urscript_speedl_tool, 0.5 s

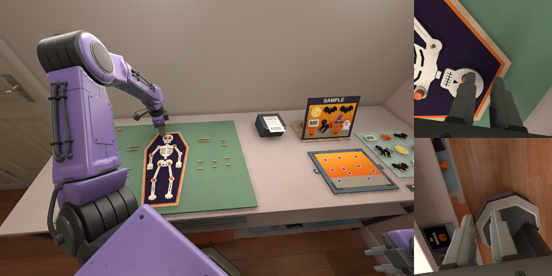R 451 514 30, -1 100 0, 6 0 -100, 22. L -228 560 547, 0 100 -1, -30 0 95, 22. Base. Head 35 48. Camera 1412, 0 74 67, 100 0 0

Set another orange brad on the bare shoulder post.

speedl(in_tool([0.000, 0.000, 0.000, 0.00, 0.00, 0.00]), a=5) # right
rq_move(196) # right
speedl(in_tool([0.211, 0.129, -0.011, 0.00, 0.01, -1.10]), a=5) # left
rq_move(196) # left
set_base([0.000, 0.000, 0.000])
set_head([0.00, 0.00])
